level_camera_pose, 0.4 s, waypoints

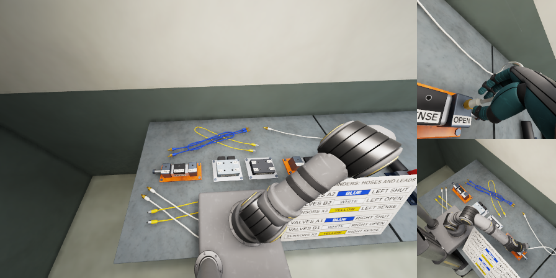R 579 580 336, 13 99 -6, 45 0 90, 20, tips 12 23 104, 20 56 106, 5 55 105. Base. Camera 1543, 0 81 59, 100 0 0
R645645334513599494545500590020t500500500i500500500m500500500 B500500500

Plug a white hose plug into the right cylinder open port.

R645645334513599494545500590021t500499500i499500500m500501500
